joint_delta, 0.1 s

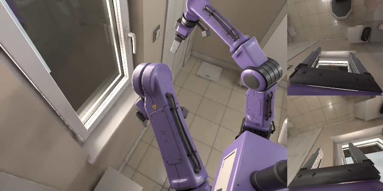R joints 162 0 -29 61 49 -112 16, 518 -397 1361, 20 -2 -98, 7 100 -1, 84. L joints 157 1 51 54 33 -129 73, 443 1 1387, 2 -15 -99, 29 95 -14, 86. Torso joints 780. Camera 327 265 1901, 29 -49 -82, -87 -49 -1

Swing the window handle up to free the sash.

R495443454665467893354497 L466589553600359700212500
